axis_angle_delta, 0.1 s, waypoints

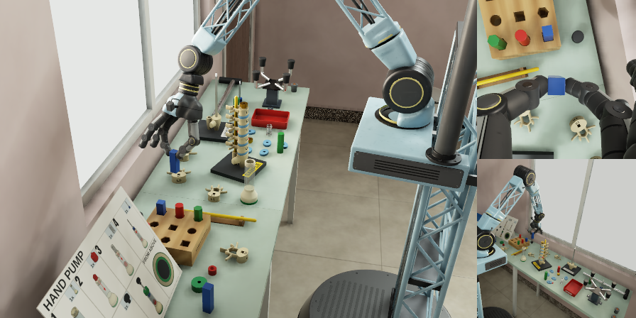R 692 251 1012, 10 40 -91, 99 -15 4, 15, tips 0 -21 175, 30 95 176, 0 18 177, -30 95 176. Camera 52 1510 1815, 28 -81 -51, -94 -33 2

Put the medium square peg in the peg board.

position: -3.9 9.8 -0.3; rotation: 0.01 0.00 1.00 4.4; gripper: 0.1; thumb: 0.0 2.0 -0.9; index: 0.0 0.0 0.0; middle: 0.0 -3.1 -1.5; ring: 0.0 0.0 0.1
